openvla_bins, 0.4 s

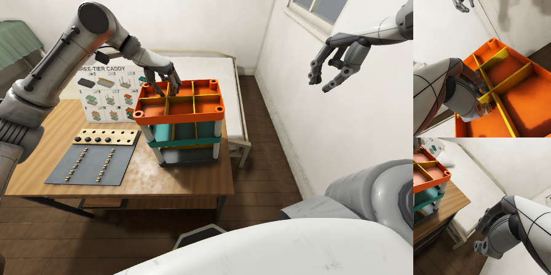R 291 -139 372, -1 61 79, -28 -76 59, 19, tips 16 33 134, 26 68 135, 6 68 136, -10 43 71. L -137 -152 516, 8 62 78, -100 8 4, 19, tips 16 -33 134, 26 -68 135, 7 -68 136, -11 -42 69. Base. Head -17 52. Camera 626, 0 -62 -79

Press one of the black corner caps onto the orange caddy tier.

128 128 128 128 128 128 47 128 128 128 128 128 128 128 128 128 128 128 128 128 128 128 128 128 128 107 127 135 128 128 121 128 128 121 128 128 128 129 128 128 128 128 128
